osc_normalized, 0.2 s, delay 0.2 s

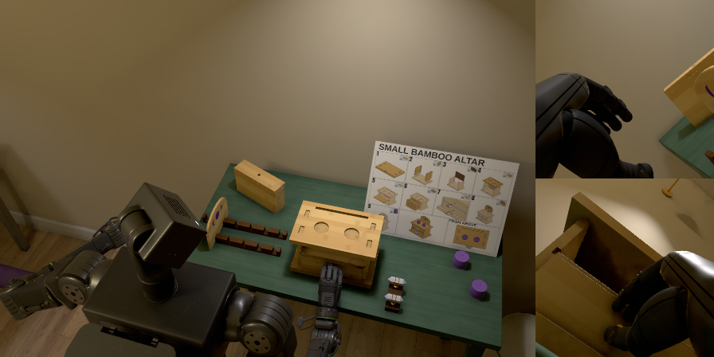R 468 -252 53, 98 14 -17, 17 2 99, 14, tips 12 26 104, 18 53 106, 3 52 105, -10 53 103, -23 55 92. L 510 272 133, 66 -24 -71, -67 24 -70, 43, tips 12 -11 104, 18 -67 105, 3 -67 105, -10 -67 102, -24 -69 92. Base. Camera -417 -430 1342, 66 26 -70, 31 -95 -6

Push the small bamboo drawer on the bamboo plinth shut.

[0.010, 0.002, 0.002, 0.000, 0.000, 0.000, 0.63, 0.000, 0.000, 0.000, 0.000, 0.000, 0.000, 0.006, 0.001, 0.000, 0.000, 0.000, 0.000, 0.000, 0.000, 0.000, 0.000, 0.000, 0.000, 0.000, 0.000, 0.000, -0.07, 0.000, 0.000, 0.000, 0.000, 0.000, 0.000, 0.000, 0.000, 0.000, 0.000, 0.000, 0.000, 0.000, 0.000, 0.000, 0.000, 0.000, 0.000]
